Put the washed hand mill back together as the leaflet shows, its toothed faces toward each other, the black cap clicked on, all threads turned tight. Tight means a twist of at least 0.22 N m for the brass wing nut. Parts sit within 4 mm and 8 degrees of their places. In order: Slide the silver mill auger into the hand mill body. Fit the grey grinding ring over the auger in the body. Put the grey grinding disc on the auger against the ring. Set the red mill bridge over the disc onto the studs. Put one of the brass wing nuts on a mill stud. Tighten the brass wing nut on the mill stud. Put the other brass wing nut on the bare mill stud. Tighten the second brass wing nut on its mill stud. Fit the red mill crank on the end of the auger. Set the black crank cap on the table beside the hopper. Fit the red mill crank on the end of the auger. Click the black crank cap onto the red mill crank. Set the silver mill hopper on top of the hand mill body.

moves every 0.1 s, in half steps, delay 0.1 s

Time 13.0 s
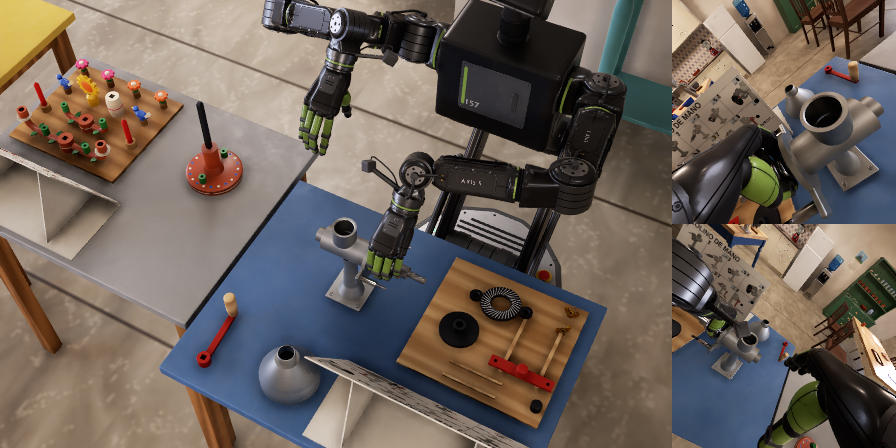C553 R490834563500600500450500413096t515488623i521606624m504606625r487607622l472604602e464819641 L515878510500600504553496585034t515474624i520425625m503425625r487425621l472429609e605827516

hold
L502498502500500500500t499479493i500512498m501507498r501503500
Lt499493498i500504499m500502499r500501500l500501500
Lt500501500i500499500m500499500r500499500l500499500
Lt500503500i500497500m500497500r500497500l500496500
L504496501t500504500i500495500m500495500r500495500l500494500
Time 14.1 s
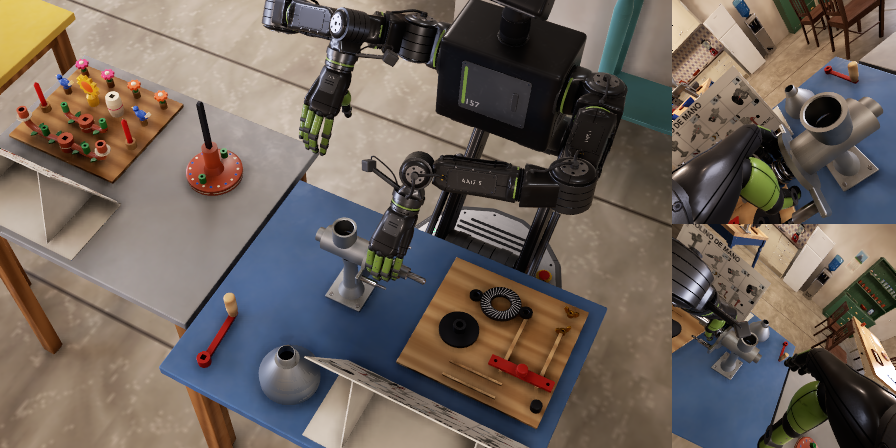C553 R490834563500600500450500413096t515488623i521606624m504606625r487607622l472604602e464819641 L515878510500600504553496585048t515484624i520421625m504421625r487422622l472420609e605827516

L508498499i501501500
L519496493498496500500
L530496489494494501500
L542496481494494501500e534490490
L553496475
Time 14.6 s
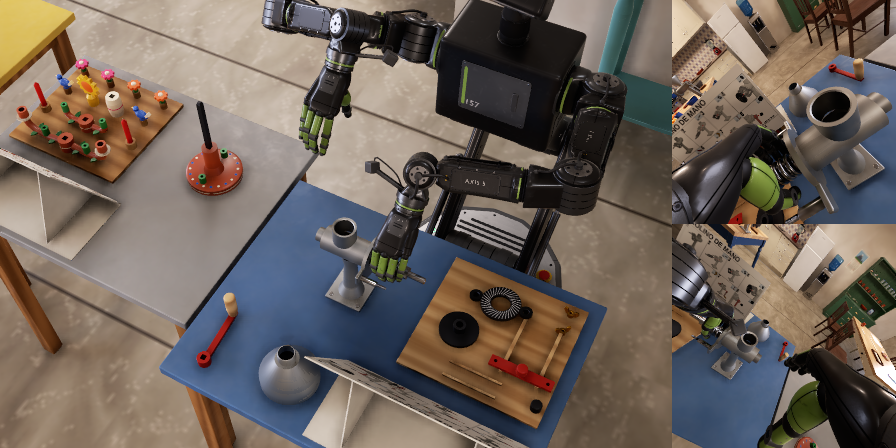C553 R490834563500600500450500413096t515488623i521606624m504606625r487607622l472604602e464819641 L518878509500600502551498586047t515484624i521422625m504422625r487422622l472420609e608827515

L556496471498498500500
L554500473
L542500479
L529498487
L515498495
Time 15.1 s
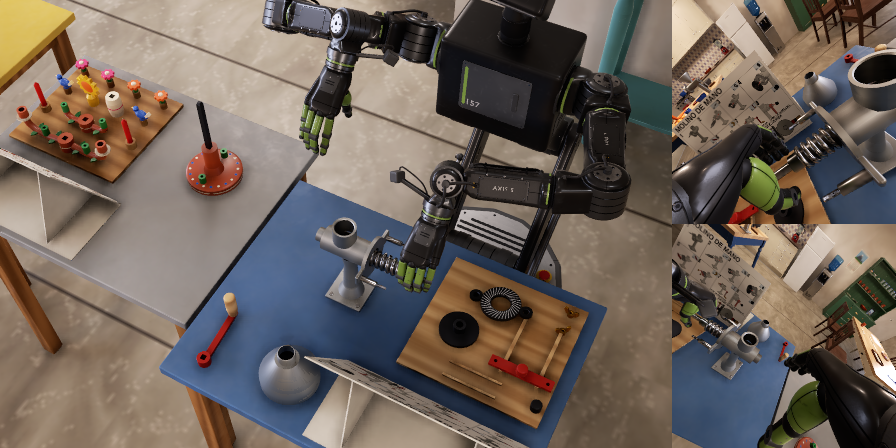C553 R491834563500600500450499413096t515488623i521606624m504606625r487607622l472604602e464819641 L531878501500600500549500587047t515484624i521423625m504423625r487422622l472420609e620826512

hold
L502498500
hold
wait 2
Lt500488500i500511500m500512500r500512500l500511500
hold
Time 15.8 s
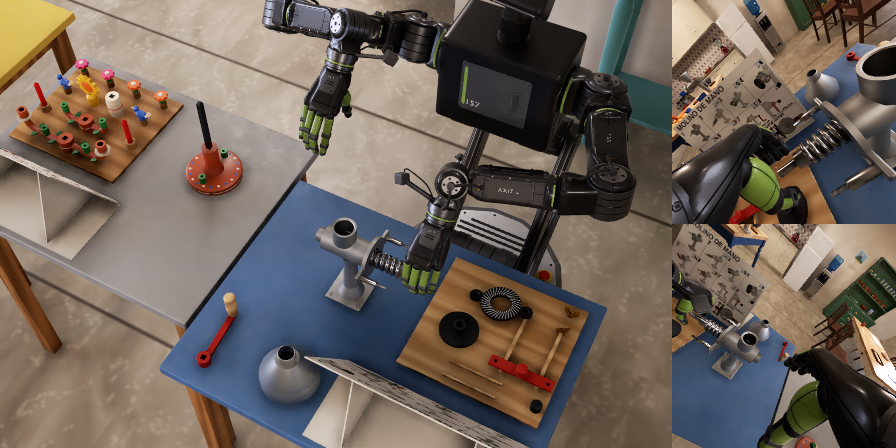C553 R490834563500600500450500413096t515488623i521606624m504606625r487607622l472604602e464819641 L532878501501600500550500587046t515484624i521423625m504423625r487423622l472420609e622826511

Lt500489500i500512500m500513500r500512500l501511500
Lt500490500i500511500m500506500l501511500
Lt500492500i500505500m500506500r500505500l500506500
Lt500497500i499500500m500505500r500505500l500505500
Li499502499m500501499r500507500l500505500
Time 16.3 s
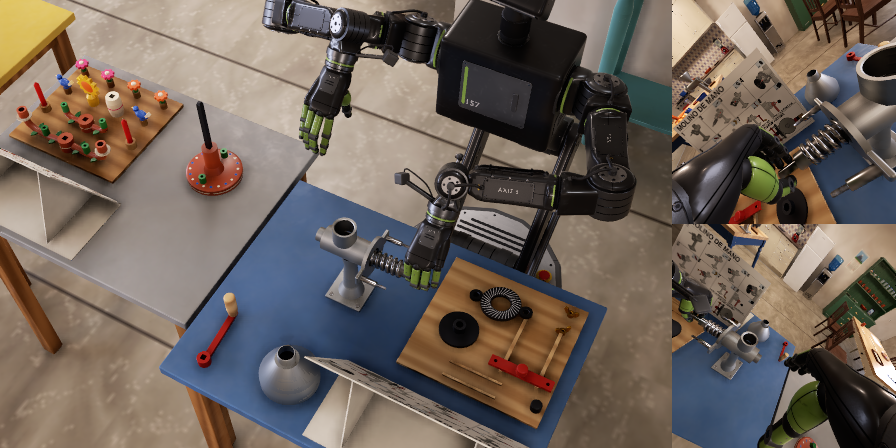C553 R490834563500600500450500413096t515488623i521606624m504606625r487607622l472604602e464819641 L532878501500600500550500587013t515466624i521438626m504439626r487438622l473437610e622826511

Lt501495498i500506499m500501499
Lt501489496i500509498m500503498
Lt501486495i500509497
Li499509497m500504498
Li499510497m501505499r500502500l500502500
hold
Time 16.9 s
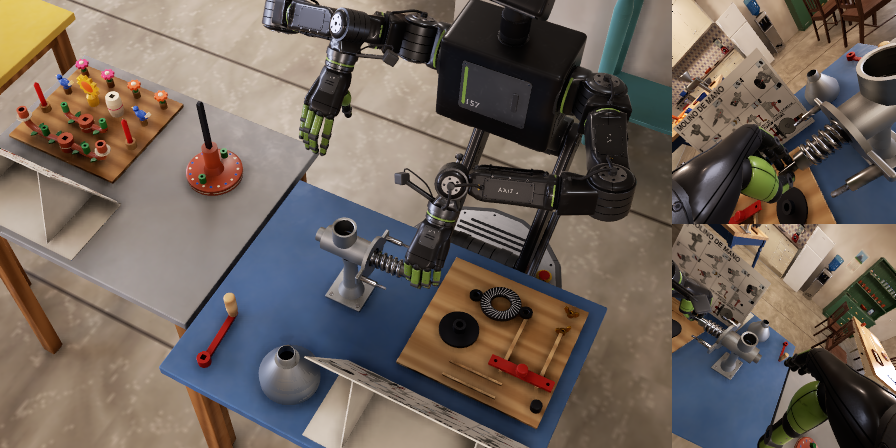C553 R490834563500600500450500413096t515488623i521606624m504606625r487607622l472604602e464819641 L532878501500600500550500587008t515463623i521440625m504441625r487445622l473443610e622826511

hold
Lt501490497i500509497m500503498
Lt501492497i500508497
Lt501493498
L502498502t501494498i500507498m500502499
L499496504
L495494507
L488492510
L481494515
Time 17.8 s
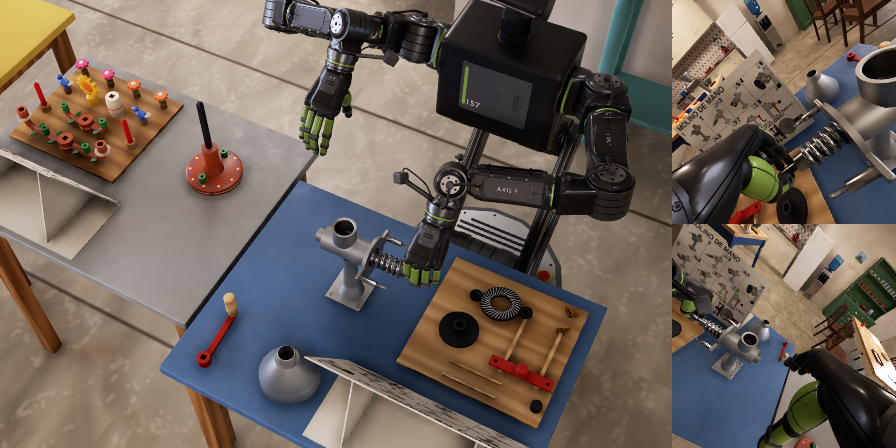C553 R491834563500600500450500413096t515488623i521606624m504606625r487607622l472604602e464819641 L531877501500600500549500587007t515463623i521441626m504441624r487446622l473444610e621826511

L476496518t500499500i499505498m500501500
L476498518t500501501i500504499e474494508
L476498518
L483500515
Lt501499500
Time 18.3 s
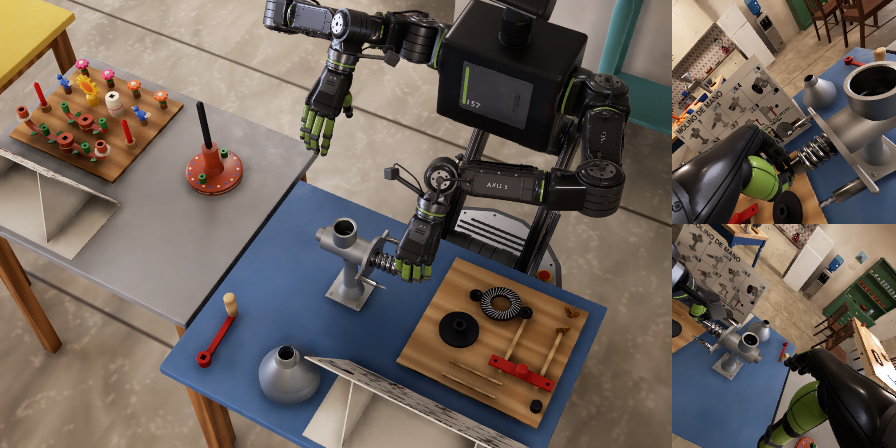C553 R491834562499600500450500413096t515488623i521606624m504606625r487607622l472604602e464819641 L527876503501600500549500587004t515462623i521443625m504442624r487446622l473444610e616825513

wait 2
Lt500501500i500503499
L499502508i500502499
L501502506t500499500i500501500
L506502503t500502500i500498500m500498500r500498500l500498500
L510502500t500504500i500496500m500495500r500496500l500495500
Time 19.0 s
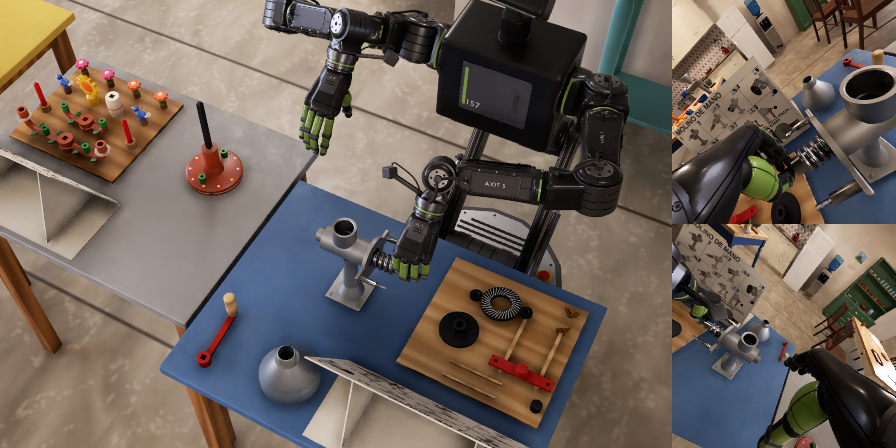C553 R490834563500600500450500413096t515488623i521606624m504606625r487607622l472604602e464819641 L526876503500600500549500587005t515462623i521442625m504442624r487446622l473444610e615825513

L513504498t500508501i500493500m500493501r500493499l500489500
L513506498t500507501i500493500m500493501r500492500
L509504497t500505501i500495500m500497501r500492500l500493500
L504502499i500499500
L504502501t500502500i500501500
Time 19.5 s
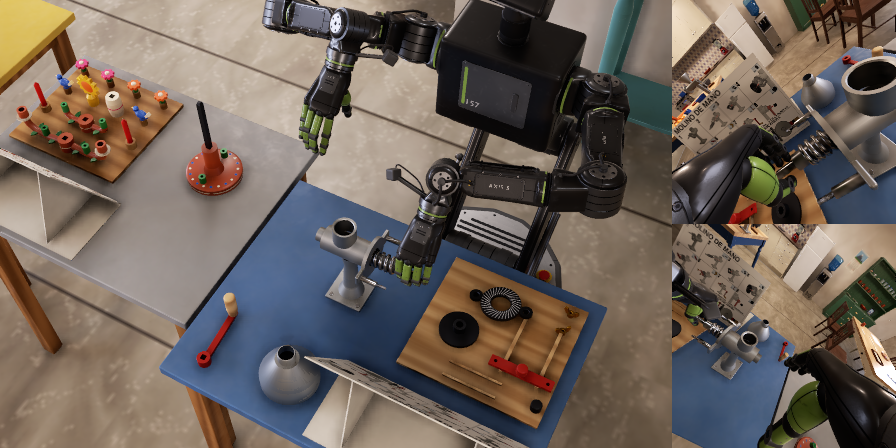C553 R490834563500600500450500413096t515488623i521606624m504606625r487607622l472604602e464819641 L528878503500600500550500587021t515470624i521433625m504434625r487436622l473433610e618826512

L504500501t500501500
hold
hold
Lt500496500i500505500m500505500r500505500l500506500
hold
Lt500496500i500505500m500505500r500505500l500506500
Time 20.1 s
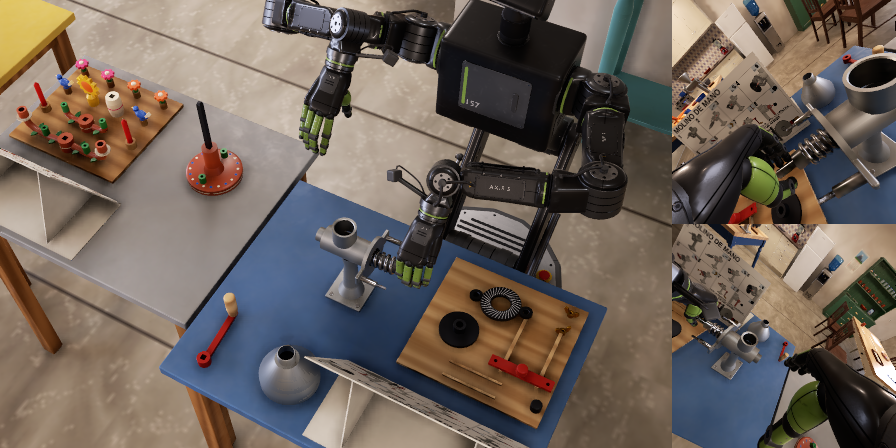C553 R490834563500600500450500413096t515488623i521606624m504606625r487607622l472604602e464819641 L528878503500600500550500587018t515470624i521437626m504437626r487436622l473435610e618826512

Lt500497501i500501500m500500499r500505500l500505500
Lt500497500r500504500
Lt500496500
Lt500495498i500506498m500503499r500503500l500503499
Lt501487495i500511497m500506499
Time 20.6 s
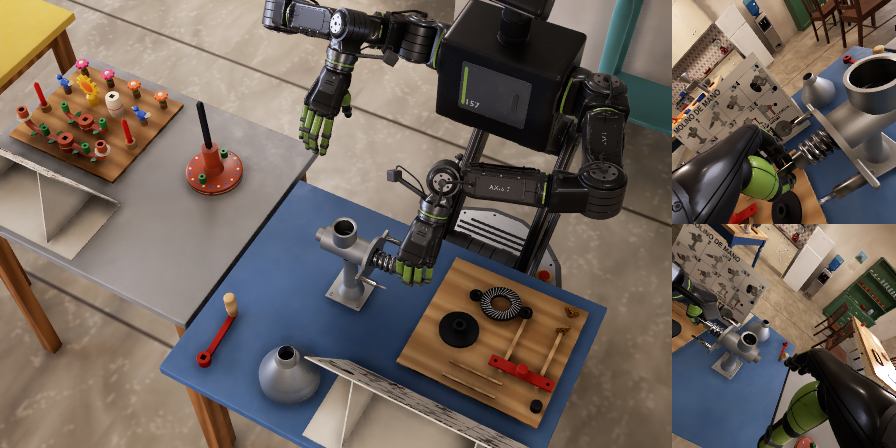C553 R490834563500600500450500413096t515488623i521606624m504606625r487607622l472604602e464819641 L528878503500600500550500587013t515465624i521437626m504437625r487443622l473441610e618826512

Lt502478491i499515495m500509498
Lt503477489i499516494m500508497
Lt502477490m500508497r500501500
Lt502479491i500515495
Lm501508497
Lt502480492i499514495
Lt502482493
Lt502483493i499513495m500507497
Lt502484494i500513496
L502496502i500512496
L497494504
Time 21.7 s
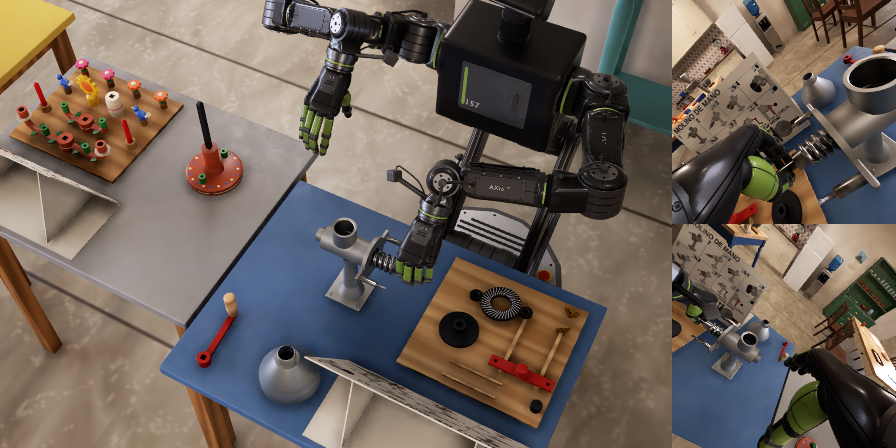C553 R490834563500600500450500413096t515488623i521606624m504606625r487607622l472604602e464819641 L528878503500600500550500587009t515463623i521439626m504439625r487446622l472443609e618826512

L493492507
L486494512t502484494
L481496515
L479496517
L486496512
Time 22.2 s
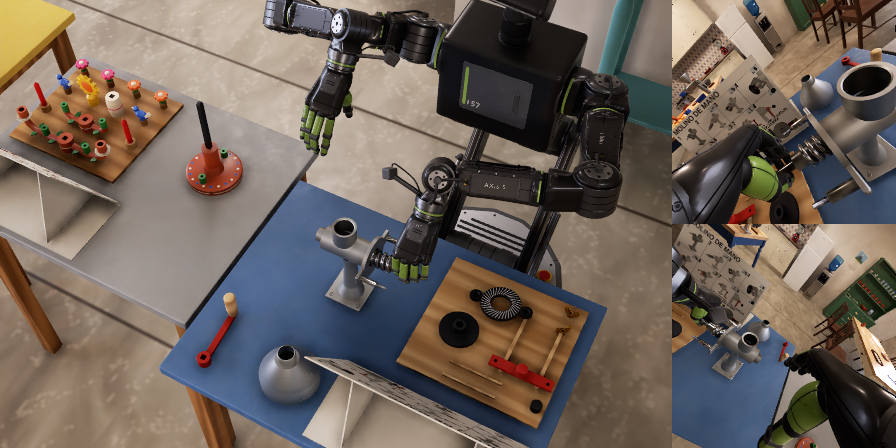C553 R491834562499600500450500413096t515488623i521606624m504606625r487607622l472604602e464819641 L526878504501600500549500587009t514463623i522439626m504439625r487445622l472443609e615826513

L492496509
hold
hold
hold
L497496508t505485495
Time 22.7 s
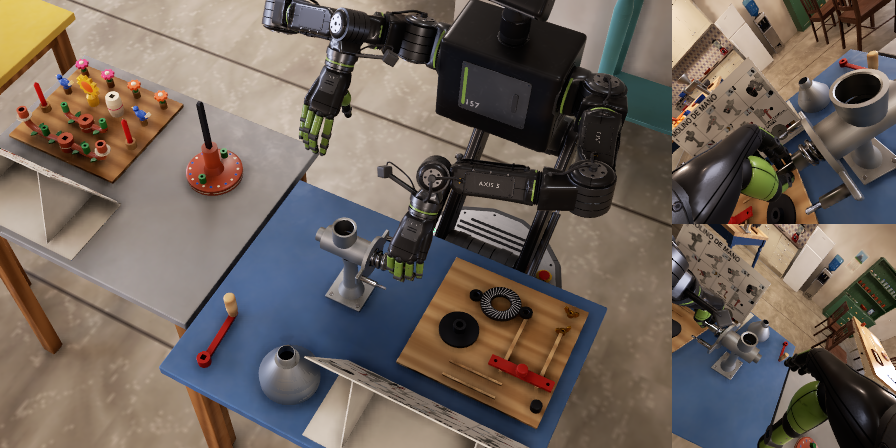C553 R490834563500600500450500413096t515488623i521606624m504606625r487607622l472604602e464819641 L524878505501600500550500587009t514463623i522439626m504439625r487445622l472443609e613826513

L490496512
L478496519
L472498521
L472498521e467496512
L478496519
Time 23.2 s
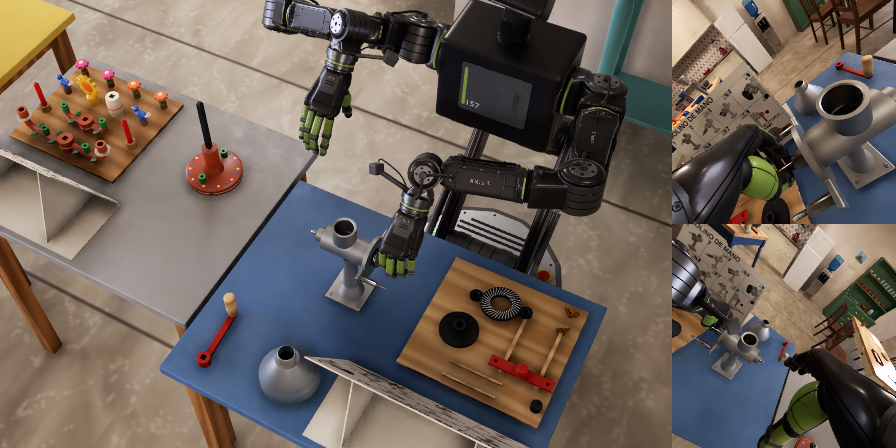C553 R490834563500600500450500413096t515488623i521606624m504606625r487607622l472604602e464819641 L519878508501600500549500587009t514463624i522439626m504439625r487445622l472443609e609826515

L485496514
L492498511
hold
hold
hold
hold
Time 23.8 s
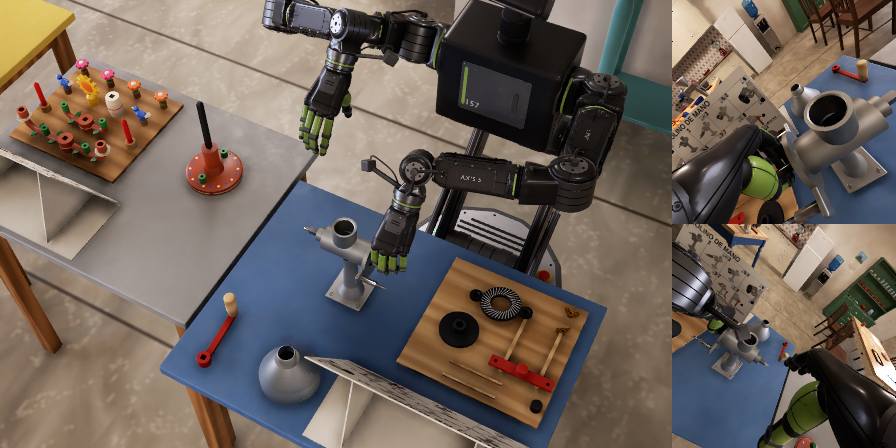C553 R490834563500600500450500413096t515488623i521606624m504606625r487607622l472604602e464819641 L516878509501600500549500587009t514463624i522439626m504439625r487445622l472443609e605825516

Lt503493498i499506498m500504498
Lt501500500i500501500m500501500
Lt500502500i500498500m500498500r500498500l500498500
Lt500504500i500496500m500496500r500496500l500495500
Lt500512500i500491499m500492499r500488500l498487500
Lt500523501i500480499m501478499r499474500l499480501
Lt500532501i499474500m501474500r501462498l500472500
Lt501534500i499470500m500470501r501466500l498470495
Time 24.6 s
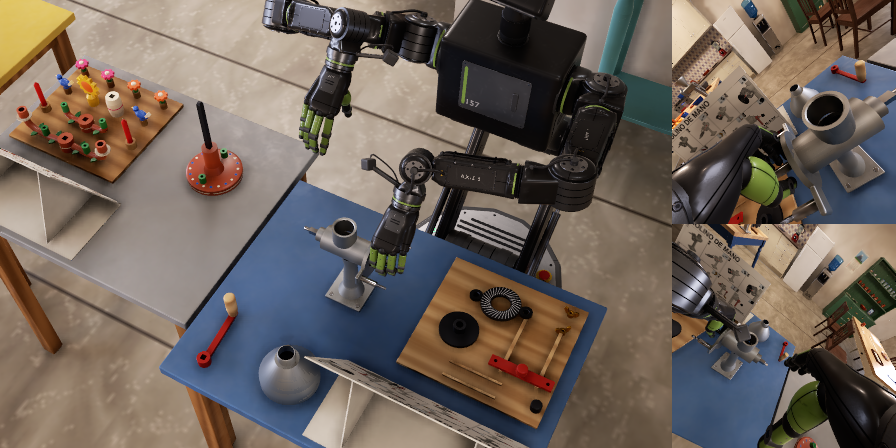C553 R490834563500600500450499413096t515488623i521606624m504606625r487607622l472604602e464819641 L515877510500600500550500587044t514480625i522422626m504421625r486425622l471426610e605825517

Lt501524499i500479499m500478500r501478499l499477493
Lt501519497r500491500l502490495
Lt501525494i500490497m500484498r500496500l502493496
Lt500530492i500489496m500483497r500495500l501496498
Lt501534490i500487496m500481497r500493499
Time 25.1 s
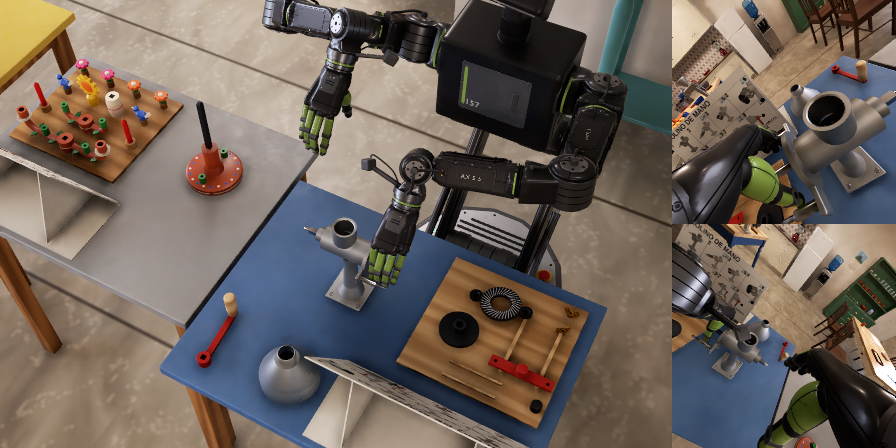C553 R490834563500600500450500413096t515488623i521606624m504606625r487607622l472604602e464819641 L516877510500600500549500587073t515492627i521402627m504405627r488398622l472399604e605825517

Lt501538488i500486495m501479496r499492498
Lt501541486i500485494m501478496r499491498
Lt501544484i499483494m502478495r499490497
Lt501547481i499482493m503477495r499489497
Lt501549480m504476494r498488497
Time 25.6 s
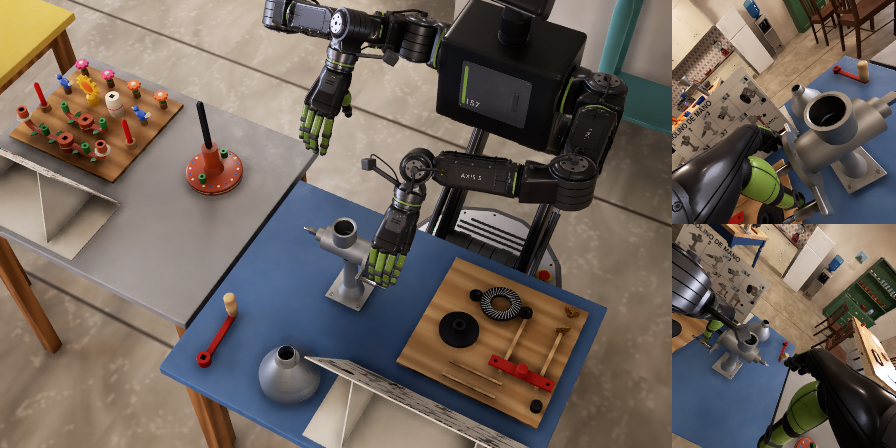C553 R490834563500600500450499413096t515488623i521606624m504606625r487607622l472604602e464819641 L516877510500600499549501587075t516492627i522402626m502401626r488398623l472396603e605825517

Lt501551478i498481493m504475494r498487496
Li498479492m505473493r498486496
Lt502551478m505473493r497485495
Lt502551478i497480492m506472492r497484495
Li497481493m507471491r497484494
Lt503551478m507470491r497483494
Li497483494m508470490r497483493
Lt503552478i497484495m508469490r497482493
Lt504552478i497485495m509468489r496482493
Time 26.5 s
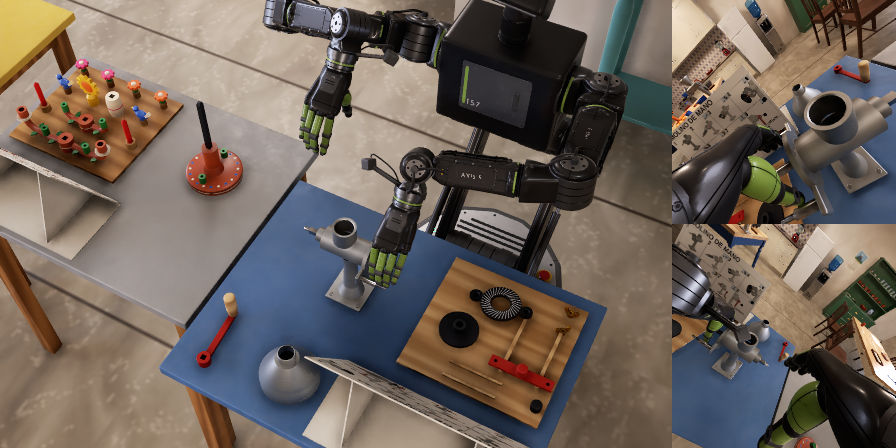C553 R491834563500600500450499413096t515488623i521606624m504606625r487607622l472604602e464819641 L516877510500600499548501588076t516491627i521401625m502399626r488397623l472396603e604825517

Li497486496r496481493
Li497487495m509467488
Lt504552478m509466487r496480492
Lm509466487
Lt504552478i498488496m509465486r495480492
Li499489497m509465486r495479491
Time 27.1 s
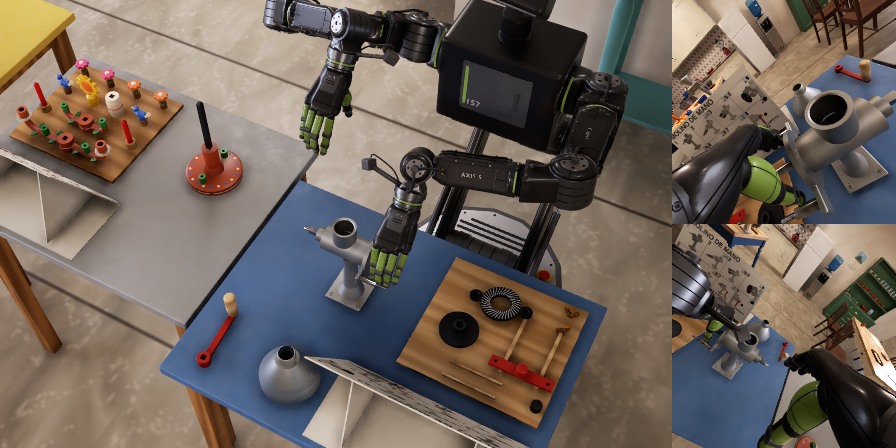C553 R491834563500600500450499413096t515488623i521606624m504606625r487607622l472604602e464819641 L516877510500600499548501588076t517491627i520401625m504398626r488396622l472396603e604825517

Li499490498
Li499491498m509464486
Lt505552478i499490497r494478491
Li500489496
Li500488495
Li500487495r494477490
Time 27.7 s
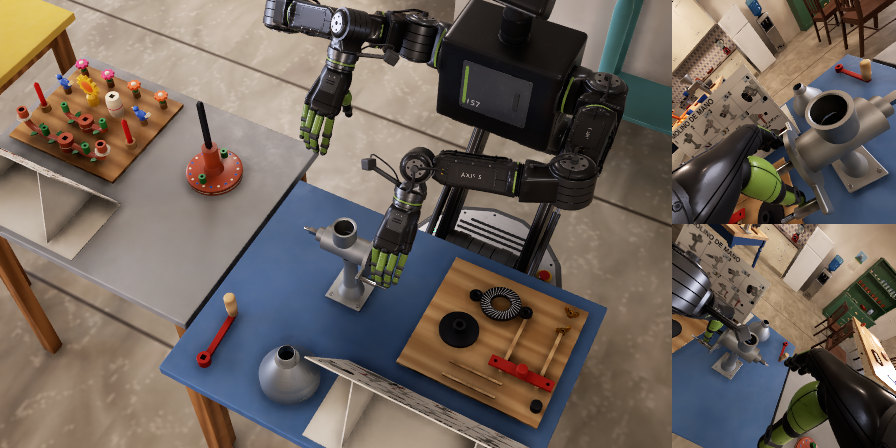C553 R491834563499600500450499413096t515488623i521606624m504606625r487607622l472604602e464819641 L516877510500600499547501588076t517490628i520401626m504398626r488395622l472396603e604825517

Li501486494
Li501485494r493477490
Li501484493r493476490
Li501483493
Li501482492r493476489
Lt505553477i502481491
Lm507465485r493476489
Li502480491m507466486
Li502479490r493476489
Li502478490m506466486
Lt504554477i502478489
Lt503554477i503477489
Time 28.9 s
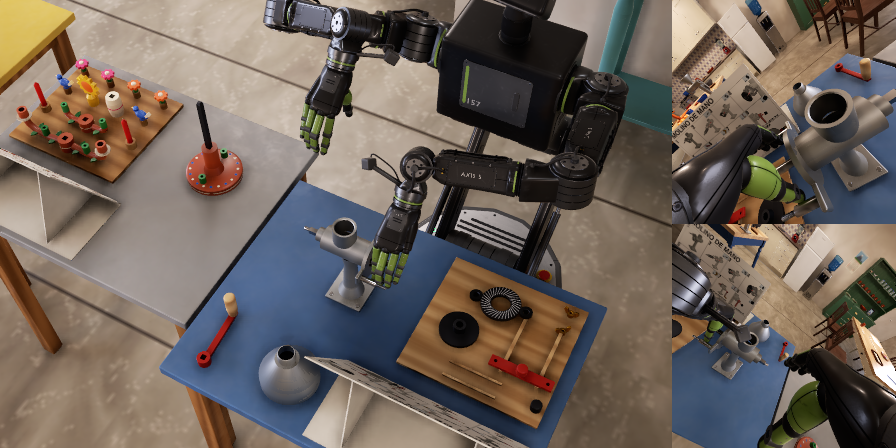C553 R491834563499600500450499413096t515488623i521606624m504606625r487607622l472604602e464819641 L517877510501600499547500588076t518488628i520399626m505396626r487393622l472396603e604825517

Li503477488
L492498497t502555477i503476488m505467486
L493494495t502555477
L497484493i504476487
L506470491t502555478i504475487
L525460486t502555478i504475486
L550452480i503475486m503469487r494479489
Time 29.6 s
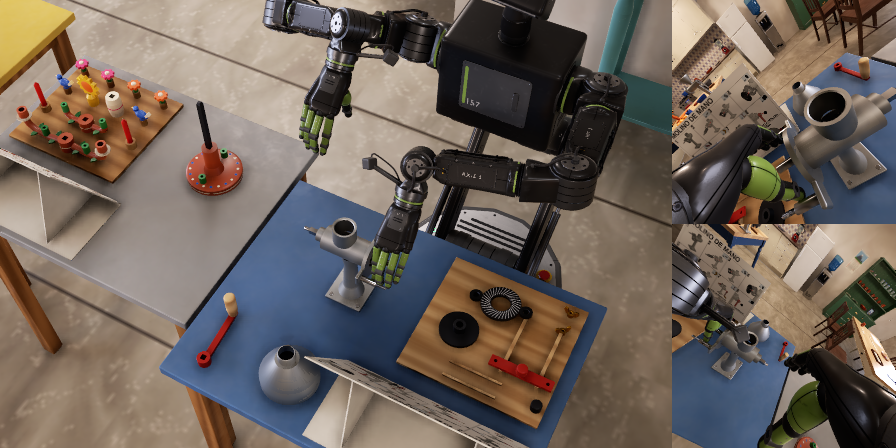C553 R490835563500600500450500413096t515488623i521606624m504606625r487607622l472604602e464819641 L518877510502600500548499588076t521486628i522396625m507394625r486389621l472396603e607824516

L580466482t497553478m503469487r502504501
L599512493502506500500t495501500i498505503m496509504r505515507e592504476
L602534496502508500500t495481510i497515508m495522510r505515507e597514479
L600550499502510500500t496480510i498516508m495522509r503512505e600526483
L597560503500512498500t498488505i499509504m498517506
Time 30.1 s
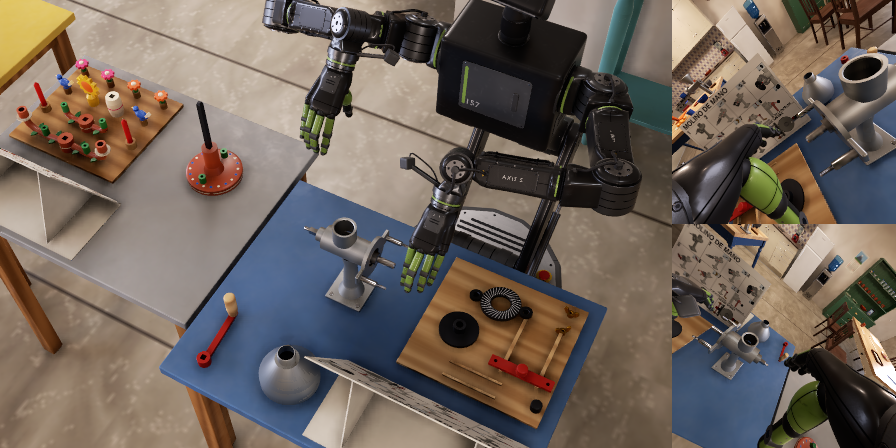C553 R491834563499600500450499413096t515488623i521606624m504606625r487607622l472604602e464819641 L537875507500600500551500586096t517525618i522385620m506376620r486385618l472397603e626824511

L595560505500512498500m499510503r501505502
L597558503502514500500r500502501
L597558501502514500500
L595558501500514500500e606534523
L590554498500514500500e598526532
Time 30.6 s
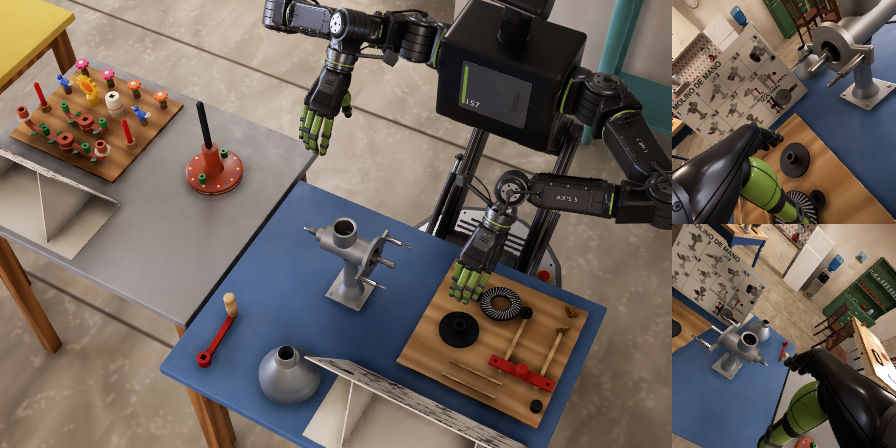C553 R490834563500600500450500413096t515488623i521606624m504606625r487607622l472604602e464819641 L563892507500600500561500579096t515513623i521394624m504393625r487393622l472397603e654834511

L574546497500512500500
L551534497500510500500
L529518499
L512506500
hold
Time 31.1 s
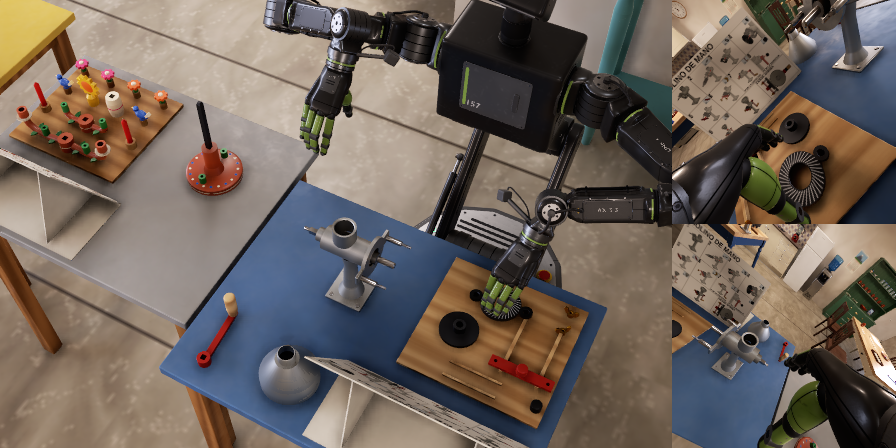C553 R491834563499600500450499413096t515488623i521606624m504606625r487607622l472604602e464820641 L580903506500600500569500573096t515513623i521394624m504394625r487393622l472397603e673840518

hold
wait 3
L500498502
L498498502
hold
hold
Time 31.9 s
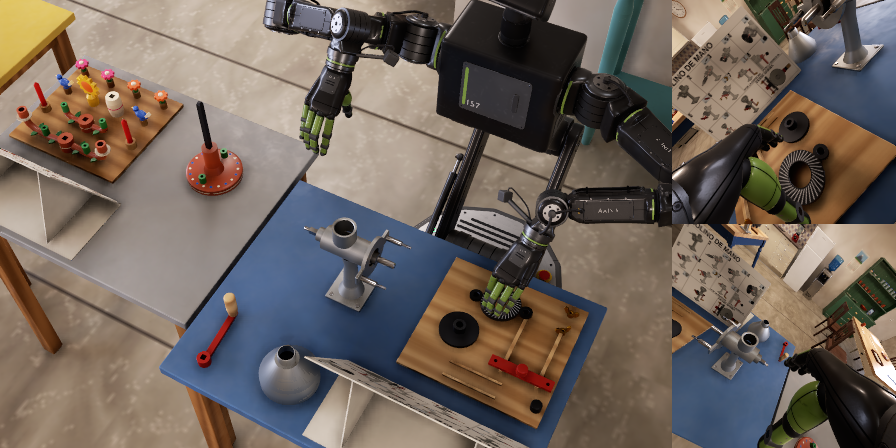C553 R491834563500600500450500413096t515488623i521606624m504606625r487607622l472604602e464820641 L580903506500600500569500573096t515513623i521394624m504394625r487393622l472397603e673840518

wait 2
Li501500500r500508501l500501500
Li502500500m501500500r500538496l502520506
Li502500500m502500500r502563470l505550498
Lr503553450l507561470
Lr502525452l504539454
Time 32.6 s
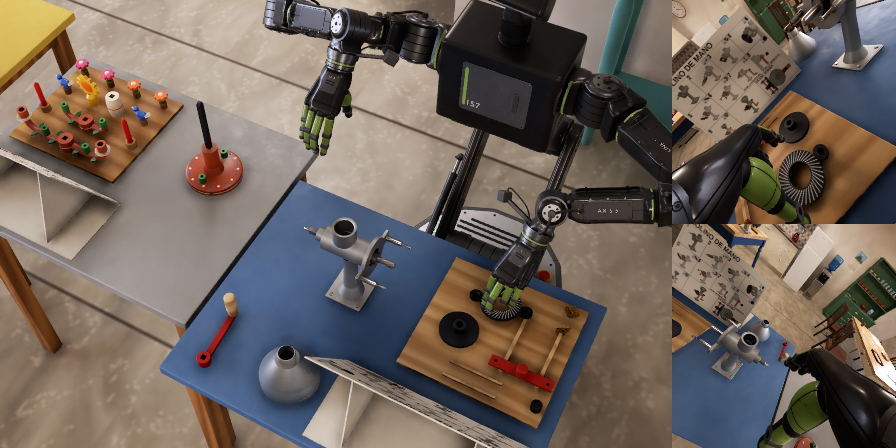C553 R491834563500600500450500413096t515488623i521606624m504606625r487607622l472604602e464820641 L580903506500600500569500573096t515513623i523396625m505394625r488448605l475436607e673840518

Lr501504474
Ll500500485
Lr500500498l501500497
L502504500r500500499l501500498
L502514500r500500499
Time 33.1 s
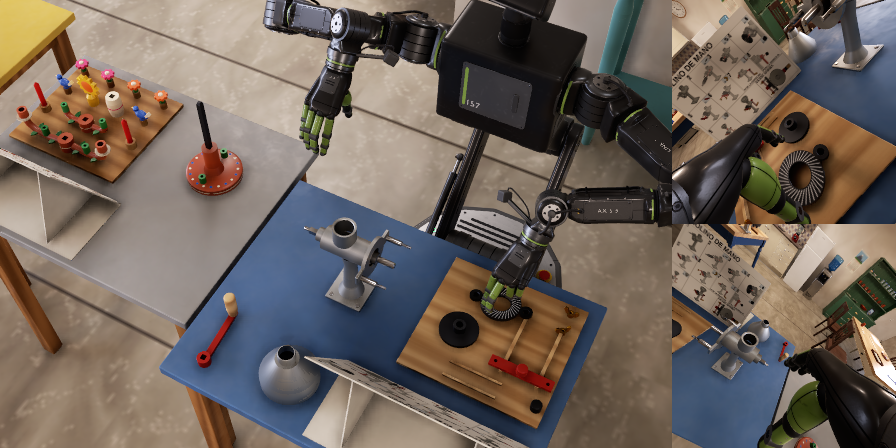C553 R491834563500600500450500413096t515488623i521606624m504606625r487607622l472604602e464820641 L580903506500600500569500573096t515513623i523396625m506394625r490460567l479461563e673840518

L502526498l500500498
L500536498l500500498
L500540498
L500536500
L502528500l500500499
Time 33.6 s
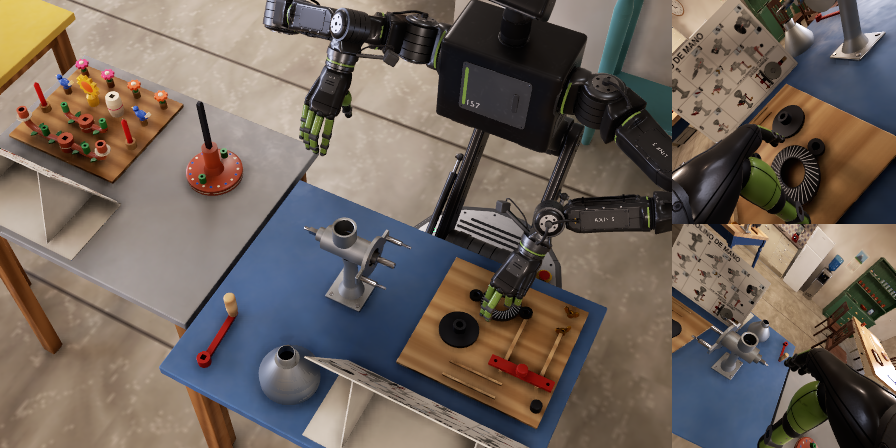C553 R491834563500600500450500413096t515488623i521606624m504606625r487607622l472604602e464820641 L580912506500600500569500573096t515513623i523396625m506394625r490460566l479461560e672844517

L502518500
L502508502
L502502502
hold
hold
Lt500495502i501505501m500505500
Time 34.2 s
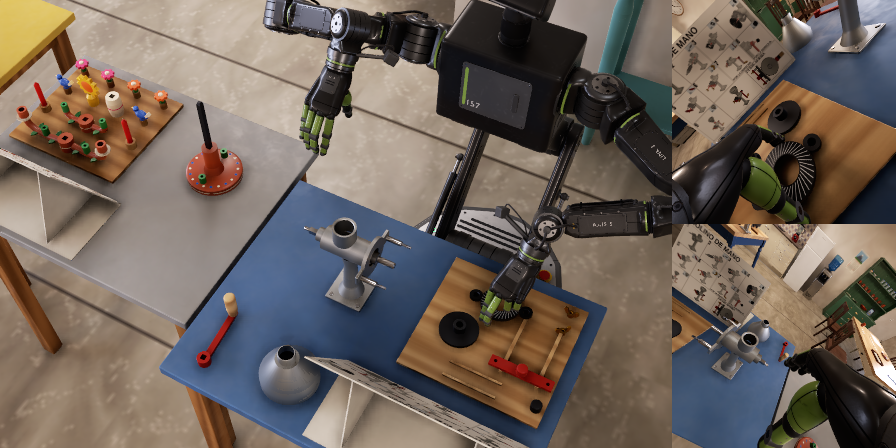C553 R491834563500600500450499413096t515488623i521606624m504606625r487607622l472604602e464820641 L580916506500600500569500573096t515513623i523396625m506394625r490460566l478461560e671846517

Li501505501
Li500503500m500505500
Lt500494501i500495499m500505500
Lt500495500i500493498m500505500
Lt500496500m500505500
